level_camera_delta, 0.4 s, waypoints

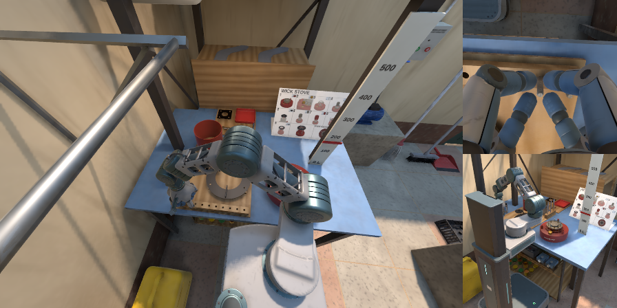R -208 725 280, 0 100 -1, -66 1 75, 18, tips 0 -18 158, 19 0 157, 0 18 158, -19 0 158. Base. Head 7 53. Camera 793, 0 79 61, 100 0 0

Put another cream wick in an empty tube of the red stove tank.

R500500500500497500483t500510500i492500500m500491500r510500500 B500500500
